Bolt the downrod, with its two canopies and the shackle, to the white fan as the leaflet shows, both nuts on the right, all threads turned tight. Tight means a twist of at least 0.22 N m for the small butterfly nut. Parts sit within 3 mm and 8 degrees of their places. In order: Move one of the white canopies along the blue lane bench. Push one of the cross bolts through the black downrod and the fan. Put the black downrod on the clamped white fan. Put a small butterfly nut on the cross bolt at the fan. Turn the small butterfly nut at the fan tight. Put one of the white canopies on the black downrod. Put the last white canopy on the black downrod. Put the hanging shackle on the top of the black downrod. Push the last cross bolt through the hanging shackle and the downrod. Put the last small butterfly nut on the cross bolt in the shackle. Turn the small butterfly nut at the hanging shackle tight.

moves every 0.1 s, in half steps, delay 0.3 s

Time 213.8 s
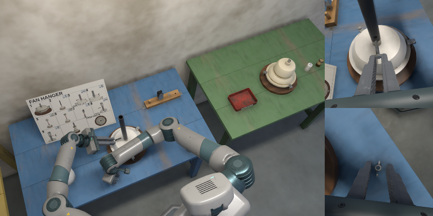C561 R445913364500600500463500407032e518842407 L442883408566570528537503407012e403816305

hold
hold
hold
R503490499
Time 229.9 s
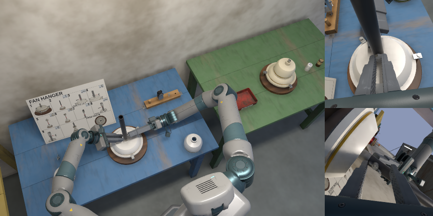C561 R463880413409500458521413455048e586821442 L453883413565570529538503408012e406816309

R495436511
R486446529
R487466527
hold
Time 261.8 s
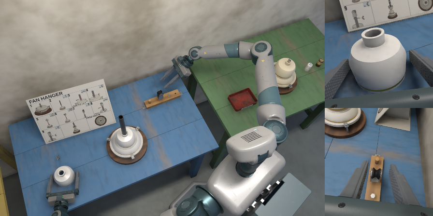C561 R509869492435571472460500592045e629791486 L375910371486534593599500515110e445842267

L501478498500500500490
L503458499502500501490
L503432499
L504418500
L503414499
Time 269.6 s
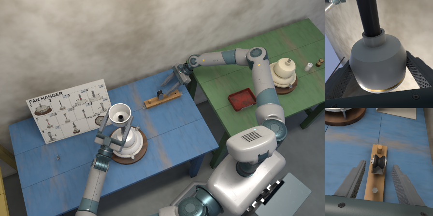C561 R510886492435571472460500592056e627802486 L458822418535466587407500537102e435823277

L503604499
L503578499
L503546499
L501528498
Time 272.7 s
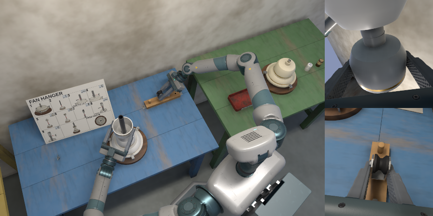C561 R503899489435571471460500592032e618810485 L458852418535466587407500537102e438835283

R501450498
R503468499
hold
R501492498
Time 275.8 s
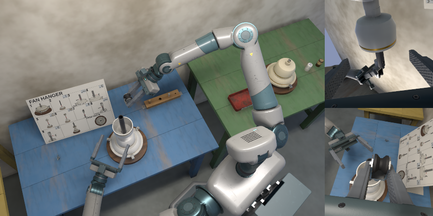C561 R461804420436571471459500591032e582730456 L449848396535466587407500537128e439826265

hold
hold
hold
hold
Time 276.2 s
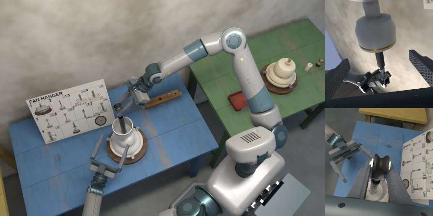C561 R454809413435570471459500591032e576731453 L449848396535466587407500537128e438826265

hold
hold
hold
R507496503 L506498502
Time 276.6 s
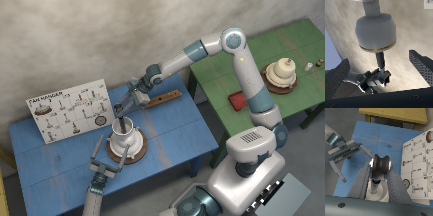C561 R455809413435570471459500591032e576731453 L449848396535466587407500537128e439826265

R507496503
hold
R506498502
hold
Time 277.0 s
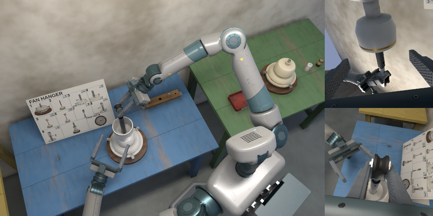C561 R455809413435570471459500591032e576731453 L450848396535466587407500537128e439826265

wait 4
R503500499
R503504499
R503508497
R504510500
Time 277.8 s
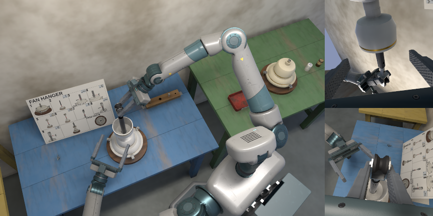C561 R455809414435570471459500591032e576731453 L450848396535466587407500537128e439826265

R504512500
R504512500
R504512500
R504512500
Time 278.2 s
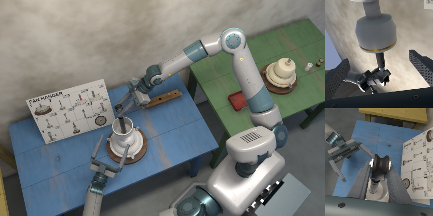C561 R455811414435570471459500591032e576731453 L450848396535466587407500537128e439826265

R504512500
R503512499
R503512499
R503512499
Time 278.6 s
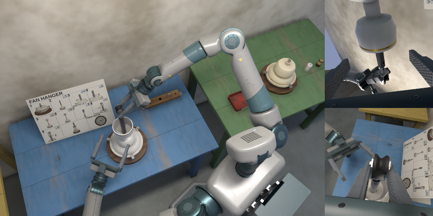C561 R455814414435570470459500591032e575732453 L450848396535466587407500537128e439826265

R504512500
R504512500
R504512500
R504512500
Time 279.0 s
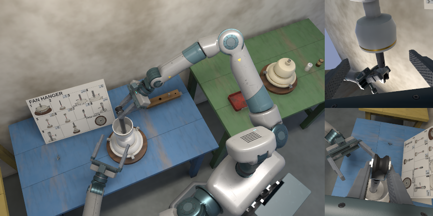C561 R455816413435570470459500591032e574733453 L450848396535466587407500537128e439826265

R504512500
R504512500
R504512500
R504512500
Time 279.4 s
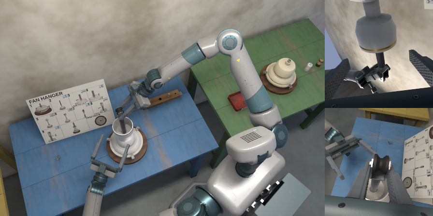C561 R455819413435570470459500591032e573734453 L450848396535466587407500537128e439826265

R504510502
R502508501
hold
hold
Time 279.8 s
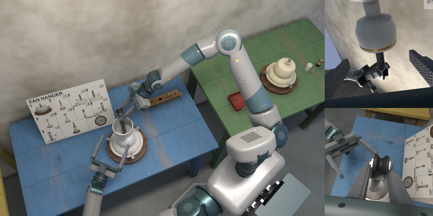C561 R455821413435570470459500591032e572734454 L450848396535466587407500537128e439826265

R504500500
hold
R504500500500500500524
L503480503497498501500
L504450510494496500500
R510490502 L506410518489494500500
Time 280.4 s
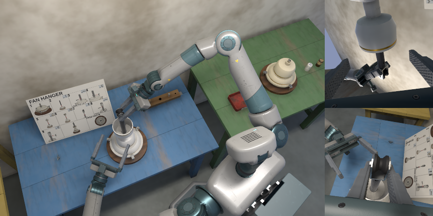C561 R455821413435570470459500591032e572735454 L450848396535466587407500537128e439826265

R523476507 L509374525485492500489e492430468
R539458516 L510350532480492500500
R553444524 L515340537478490502487
R564428538 L519340543476490501500
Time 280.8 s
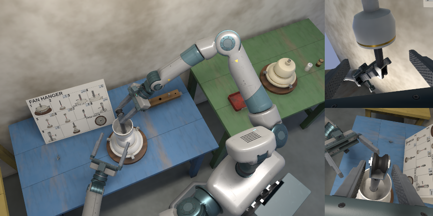C561 R455821414435570470459500591056e573734454 L450840398533469589406502535125e438821262

R577418554 L523342544474488500485
R585408572 L529344551474486500500
R596408587 L535348556471484501484
R602408594e630516547 L547362565469484502500
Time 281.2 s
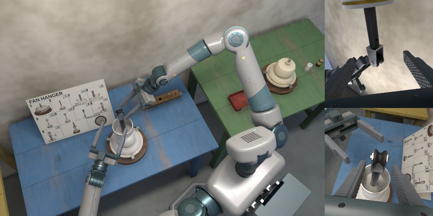C561 R463813418435570471459500591056e585731458 L452816404528480594404505529090e437808258

R606410598e630520541 L553376570465482501481
R608412599e626522535 L561400577463480500500
R611414598e620524528 L569420585463478500479
R611414598 L581454597461476499500
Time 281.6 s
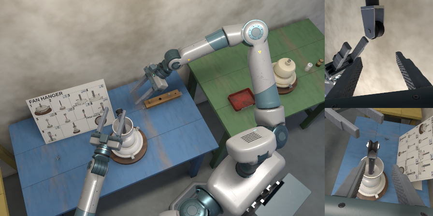C561 R478798431435570471459500591056e607732466 L457792413520495598402509520058e433800265

R611414598 L590488607459474500494
R599418591 L597528612459474500500
R583430578 L597560612461476501500
R556450552 L591590605465478501500e532484704
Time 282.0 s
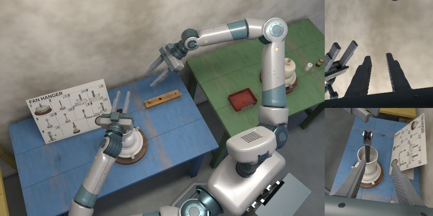C561 R495785447435570471459500591056e627736469 L468781427509516598401512507026e429793291

R530470528 L584606595470478500500e543496687
L576620588473480502500
L572626582476482501500
L567634580476484501500
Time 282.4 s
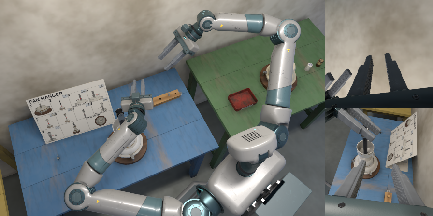C561 R508774459435570470459500591056e636738470 L483790446496537593401512492026e432789324

R500498496 L564638576478486500500e566552627
L561642573480486500500e569560615
L558646570480486500500e573562606
L555648566482488501500e575570596
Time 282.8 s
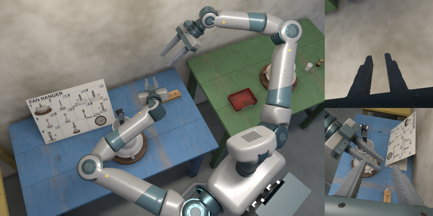C561 R508773460435570470459500591056e636738470 L494811459487549586402510480026e442794348

L551648565483488499500e575570585
L550650562485488500500e580576579
L546650560485490500500e581576571
L544652560487490501500e584580563
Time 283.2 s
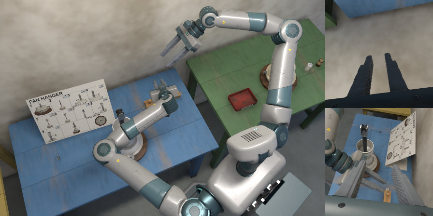C561 R508773460435570470459500591056e636738470 L504834471481558579404507472026e454804364

L543654559487490501500e588578558
L541654558487490501500e594578554
L541654558487490501500e600576550
L537642552489492500500e597570543
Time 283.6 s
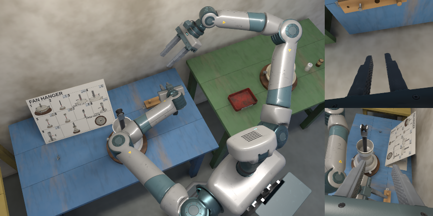C561 R508773460435570470459500591056e636738470 L511858482476565573406504466026e467816375

L531622545491494501500e589560535
L520586530e564544522
L511548515e538524514
hold
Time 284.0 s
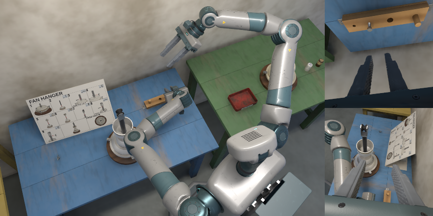C561 R508773460435570470459500591056e636738470 L517883491472570566408501461026e483827383

L498502499500500500500
hold
hold
hold
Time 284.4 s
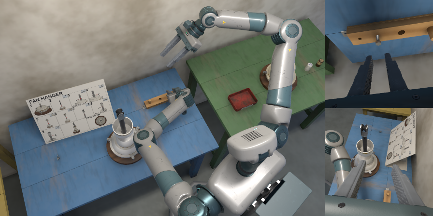C561 R508773460435570470459500591056e636738470 L520891494471571565408500460026e487830384

hold
R498498495
R497498492 L495498496
hold
hold
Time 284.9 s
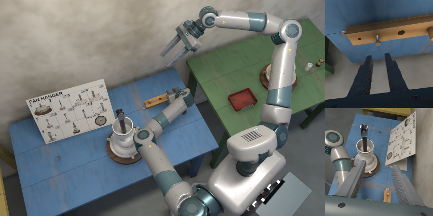C561 R508773460435570470459500591056e636738470 L519891495471571565408500460026e487830384

hold
hold
L500508500
L497520503
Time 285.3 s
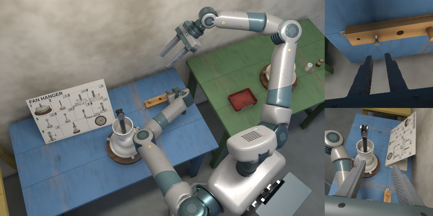C561 R508773459435570470459500591056e635738470 L519891494471571565408500460026e487830384

L494538508
L492548514
L492546514
L495536511
L498520506
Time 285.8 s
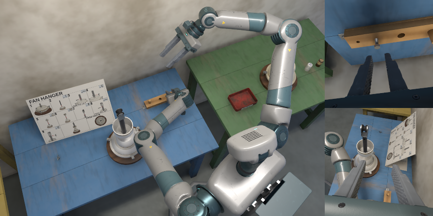C561 R508773459435570470459500591056e635738470 L518896496471571564408499460026e489833384

hold
hold
hold
L499496497500498500474
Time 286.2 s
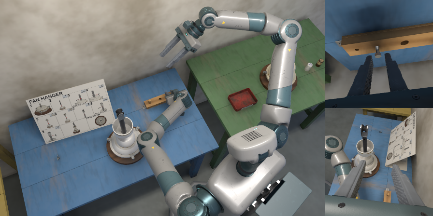C561 R508773460435570470459500591056e635738470 L517901498471571564408500460026e491836384

hold
hold
hold
hold
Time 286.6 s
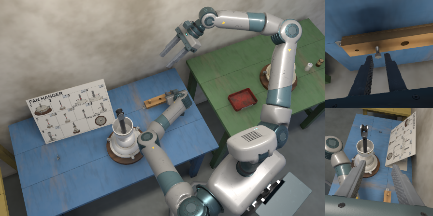C561 R508773459435570470459500591056e635738470 L517901498471571564409500459012e491836384

L499486497
L499474497
L499456497e488474504
L501444498e485468505
L502444496e488466508
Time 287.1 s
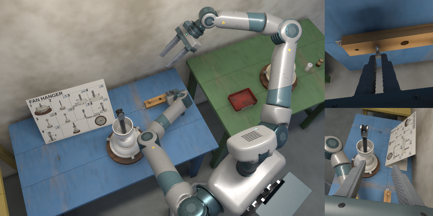C561 R508773460435570470459500591056e635738470 L517900498471571564409499459012e491835384

R500498496 L502450496
L502468496
hold
hold
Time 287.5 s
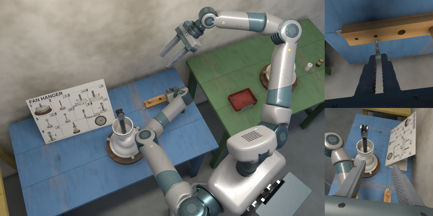C561 R508773459435570470459500591056e635738470 L517892498471571564409500459012e489830385

hold
L501496498
hold
L499488487500498494500
L496472464502494484500
L492448430504490469500
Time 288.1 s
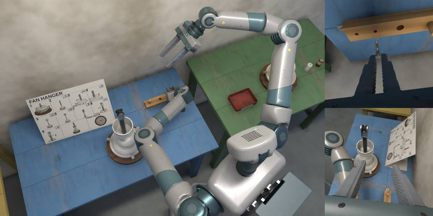C561 R508773459435570470459500591056e635738470 L517890498471571564409499459012e488829385

L490422398503484456500e398498432
L491404377503480447500e390494422
Re494496498 L494390370500476444500e396492418
L496384368498476443500e407490420
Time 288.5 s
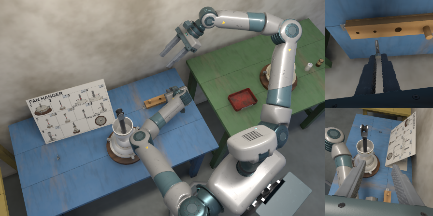C561 R508773460435570470459500591056e635738470 L517884489477573564412512455012e479829379

L500378370494476446500e420488426
L504376372494476448500e432482435
L507372375492478451500e440476442
L510370376492478456500e448468452
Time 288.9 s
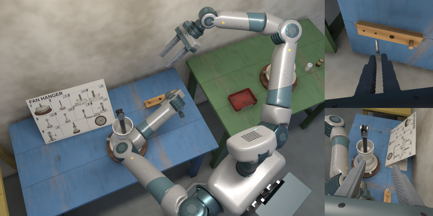C561 R508773459435570470459500591056e636737470 L516867469493578562426537444012e463828367

L511366379491480459500e455460462
L512366382489482463500e459452468
L512364384490484466500
L511362385491486470500
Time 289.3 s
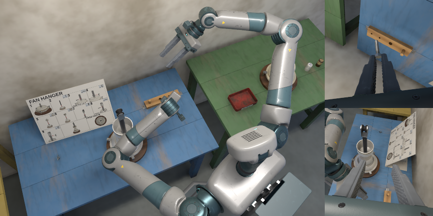C561 R508773459435570470459500591056e636737470 L517846450505580559445552435012e454823358

L510360387492488473500
L507360388490490476500
L507360388491492481500e459382463
L504368396494492484500e460374455
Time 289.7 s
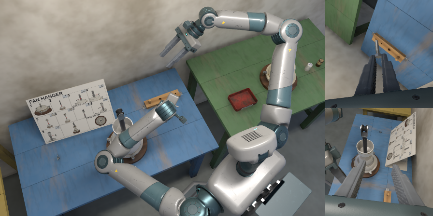C561 R508773459435570470459500591056e636737470 L518825432515581557460557428012e448814354

L503386410496494490500
L503416434497496492500
L504452460
hold
